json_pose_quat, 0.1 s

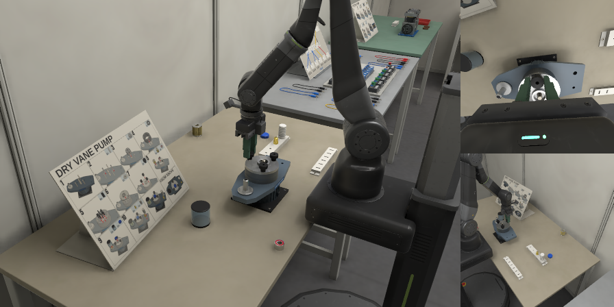R 396 49 151, 0 0 -100, -4 -100 0, 26. Base. Camera -134 1116 799, 43 -76 -48, -87 -50 1
{"arm": {"position": [0.396, 0.049, 0.151], "rotation": [0.000, -1.000, 0.018, -0.001], "gripper": 0.026}, "base": [0.000, 0.000, 0.000]}

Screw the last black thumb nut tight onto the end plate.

{"arm": {"position": [0.394, 0.049, 0.149], "rotation": [-0.001, -0.962, 0.272, 0.003], "gripper": 0.016}}
